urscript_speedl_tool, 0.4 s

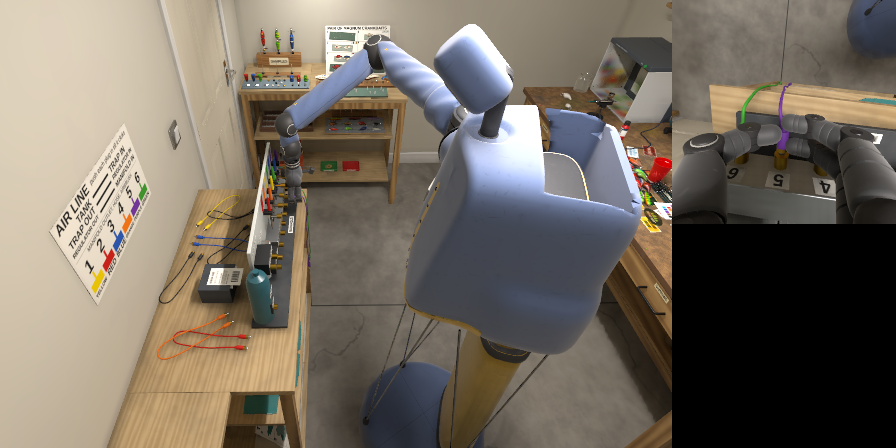R -171 1158 1391, 1 100 8, 5 8 -100, 1, tips 0 -14 160, 15 6 161, -15 13 161. Base. Camera 2076, 0 69 73, 100 0 0

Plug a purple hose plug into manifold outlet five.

speedl(in_tool([-0.004, 0.001, -0.001, 0.10, 0.01, 0.00]), a=5)
rq_move(255)
set_thumb([0.000, 0.000, 0.000])
set_index([0.000, 0.000, 0.000])
set_middle([0.000, 0.000, 0.000])
set_base([0.000, 0.000, -0.002])
